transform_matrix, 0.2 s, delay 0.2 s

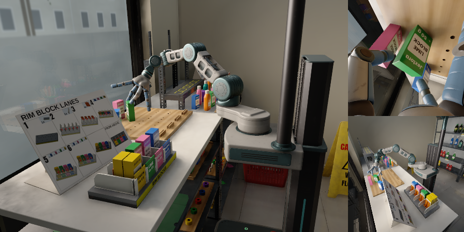R 746 -127 1005, 43 49 -76, -65 75 11, 72, tips 0 -45 158, 124 0 138, 0 46 157, -124 0 138. Base. Camera 5 1202 1395, 32 -89 -31, -94 -33 -4
matrix: -0.626 -0.651 0.429 0.746 -0.448 0.751 0.485 -0.127 -0.638 0.112 -0.762 1.005; gripper: 0.072; thumb: 0.000 -0.045 0.158; index: 0.124 0.000 0.138; middle: 0.000 0.046 0.157; ring: -0.124 0.000 0.138
base: 0.000 0.000 0.000

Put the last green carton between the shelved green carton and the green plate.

matrix: -0.626 -0.649 0.431 0.746 -0.447 0.753 0.483 -0.127 -0.638 0.110 -0.762 0.990; index: 0.123 0.000 0.139
